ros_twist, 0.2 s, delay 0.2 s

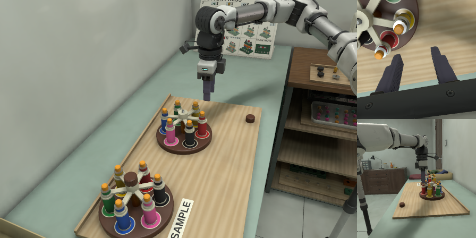R 669 47 144, 0 0 -100, 14 -99 0, 45. Base. Camera 406 742 576, 39 -71 -58, -89 -45 -5

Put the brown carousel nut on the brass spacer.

twist: {linear: {x: -0.169, y: -0.112, z: -0.082}, angular: {x: 0.00, y: 0.00, z: 0.00}}
gripper: {position: 0.045}
cmd_vel: {linear: {x: 0.000, y: 0.000}, angular: {z: 0.00}}
